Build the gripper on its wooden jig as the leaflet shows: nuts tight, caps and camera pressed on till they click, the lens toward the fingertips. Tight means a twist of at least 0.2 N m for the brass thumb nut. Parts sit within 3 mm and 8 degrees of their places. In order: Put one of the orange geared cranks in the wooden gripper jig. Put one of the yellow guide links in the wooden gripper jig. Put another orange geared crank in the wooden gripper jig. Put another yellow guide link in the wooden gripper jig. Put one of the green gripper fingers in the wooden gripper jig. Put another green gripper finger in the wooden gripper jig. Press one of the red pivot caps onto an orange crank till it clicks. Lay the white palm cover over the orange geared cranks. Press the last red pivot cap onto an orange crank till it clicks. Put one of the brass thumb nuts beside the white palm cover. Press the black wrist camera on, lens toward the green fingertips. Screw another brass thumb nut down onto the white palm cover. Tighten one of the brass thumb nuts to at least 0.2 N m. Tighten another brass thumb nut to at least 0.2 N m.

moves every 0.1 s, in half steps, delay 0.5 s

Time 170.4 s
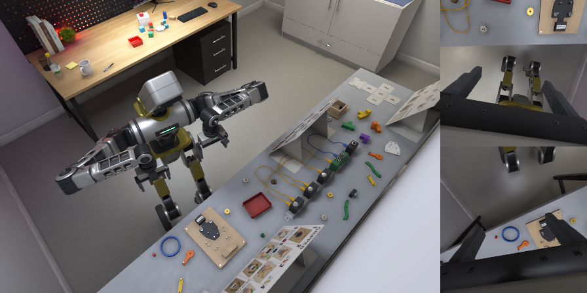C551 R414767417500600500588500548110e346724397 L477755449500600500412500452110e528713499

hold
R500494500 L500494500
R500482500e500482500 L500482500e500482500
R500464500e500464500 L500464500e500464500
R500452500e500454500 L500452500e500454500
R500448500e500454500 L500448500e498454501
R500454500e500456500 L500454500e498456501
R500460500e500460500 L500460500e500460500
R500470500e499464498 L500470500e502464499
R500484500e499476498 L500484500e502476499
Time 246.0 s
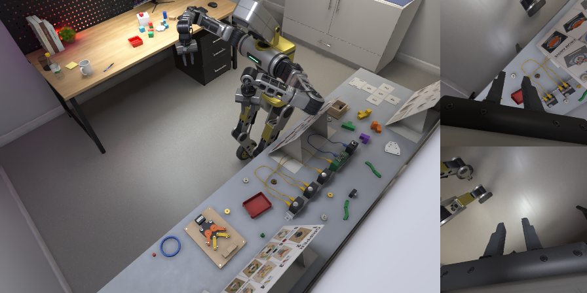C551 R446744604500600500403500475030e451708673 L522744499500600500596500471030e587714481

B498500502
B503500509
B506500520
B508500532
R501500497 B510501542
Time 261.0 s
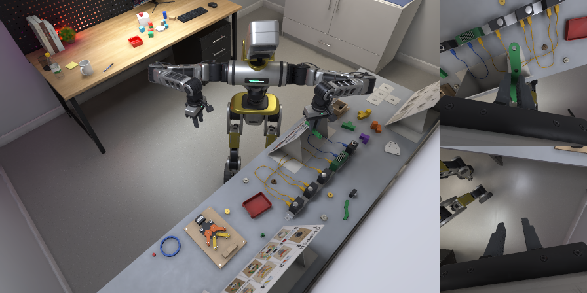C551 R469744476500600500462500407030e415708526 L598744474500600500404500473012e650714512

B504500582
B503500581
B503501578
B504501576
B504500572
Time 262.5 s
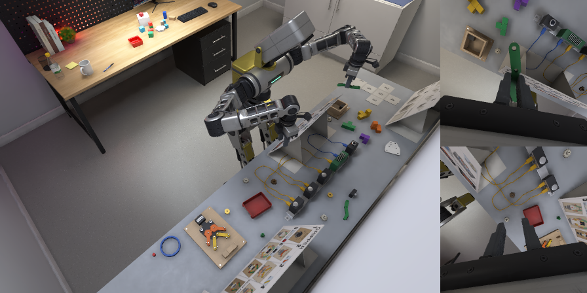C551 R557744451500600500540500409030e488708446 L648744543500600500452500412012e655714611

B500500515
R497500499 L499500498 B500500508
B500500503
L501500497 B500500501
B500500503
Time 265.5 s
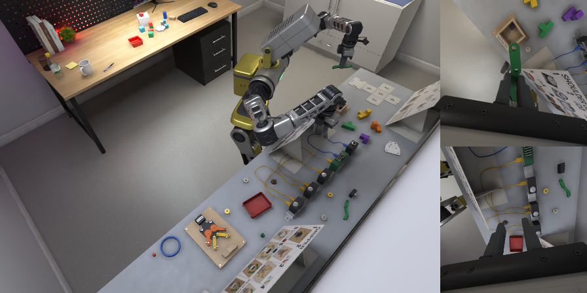C551 R596744463500600500570500428030e532709434 L650744581500600500485500401012e634714647

B500500511
B500500511
B500500509
B501500507
B501500506
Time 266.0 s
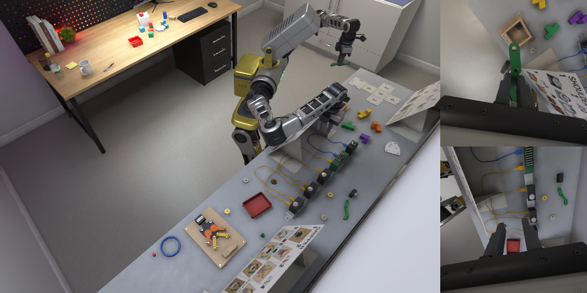C551 R601744466500600500573500432030e539709434 L649744586500600500490500401012e630714651

B500500505
B500500503
hold
hold
hold
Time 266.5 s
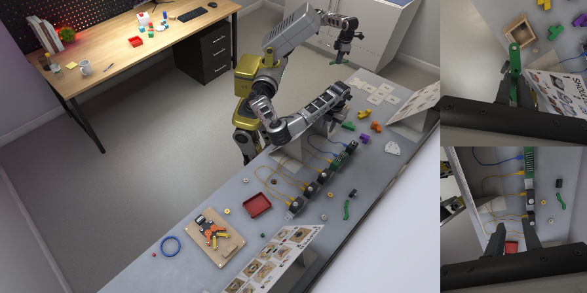C551 R604744468500600500575500434030e543709434 L649744590500600500493500400012e627714654

hold
hold
hold
hold
hold
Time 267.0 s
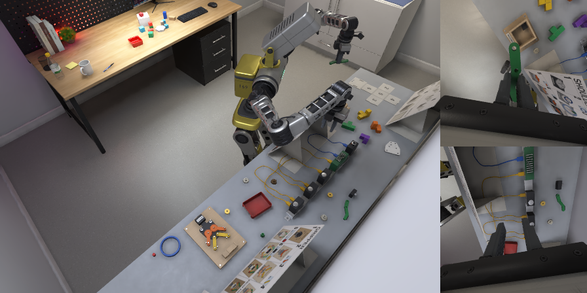C551 R605744468500600500575500434030e544709434 L648744590500600500493500400012e626714655

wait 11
R503508492500510500500
R508518482502522499500
R517536466503542497500
R527552451502560495500
R532566439504576494500
R536574431503586492500
R536578426501590491500e492522495
R538578426499592492500
R538576426498592490500
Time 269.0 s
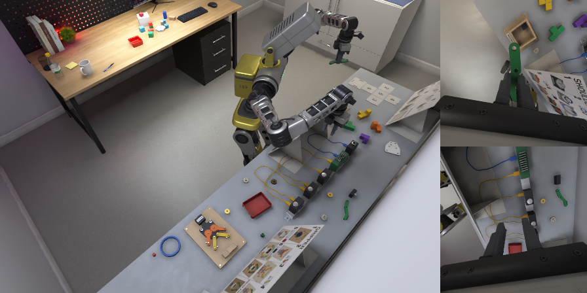C551 R608751461502600501553500415030e542712433 L648744590500600500493500400012e626714655

R538576426496590491500
R538576424495590491500
R538576424495590493500
R535576423493590494500e548516508
R535576423492590495500e556514513
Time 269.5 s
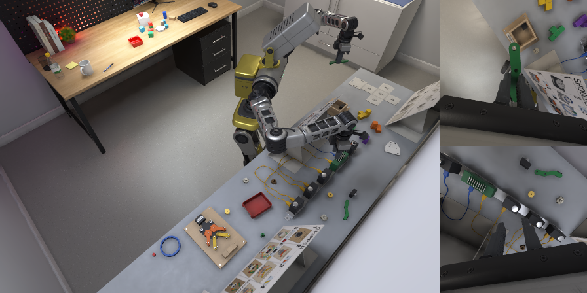C551 R618772442509600498473500404030e542719431 L648744590500600500493500400012e626714655

R535574427492588495500
R532572432492584497500
R526566443493570498500
R519560459494550500500
R511554479496528500500
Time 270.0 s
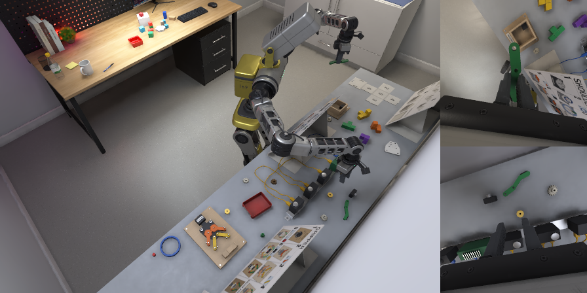C551 R627793421507599485410500457030e553724433 L648744590500600500493500400012e626714655

R506550493497512499500
R504538499
R502524499
hold
R500502500
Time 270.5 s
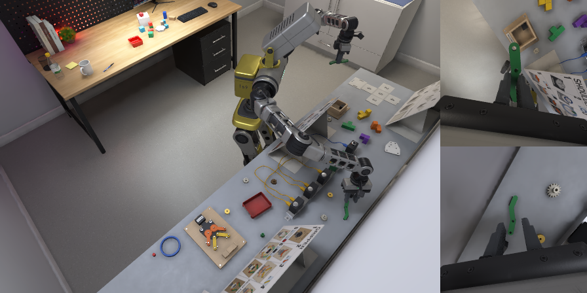C551 R633810408497598478401499511030e569733439 L648744590500600500493500400012e626714655

R500500500
hold
R500502500
R500506500
R501512502
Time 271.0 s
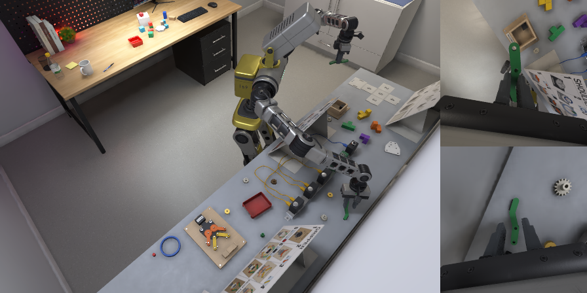C551 R633816407497597478401500512030e570737440 L648744590500600500493500400012e626714655

R503524501
R503534501
R501540502
R503538501
R500528500500502500500
R501516502
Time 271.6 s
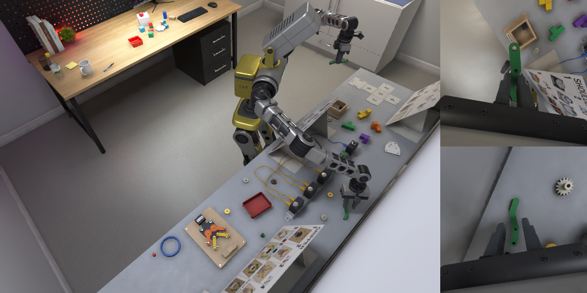C551 R633820407497597478401500512030e571738441 L648744590500600500493500400012e626714655

R500506500
R500502500
hold
R500500500500500500470
hold
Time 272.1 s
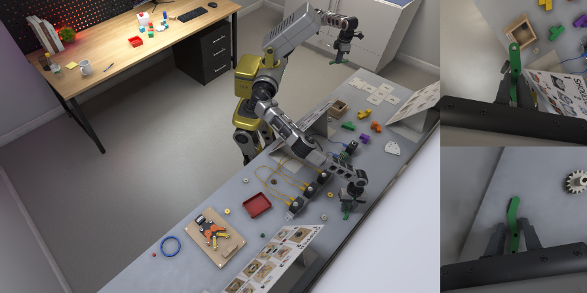C551 R633827408497597478401500513030e574744443 L648744590500600500493500400012e626714655

hold
hold
hold
hold
R500488500
R500474500
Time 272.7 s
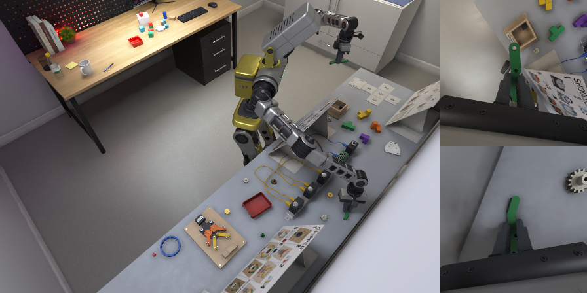C551 R633827408497597478401500513012e574744444 L648744590500600500493500400012e626714655

R500448500
R501428502
R500418513
R502420529
R503428554504500500500e483450489 Le500500500
R504438580
R504444601506500500500
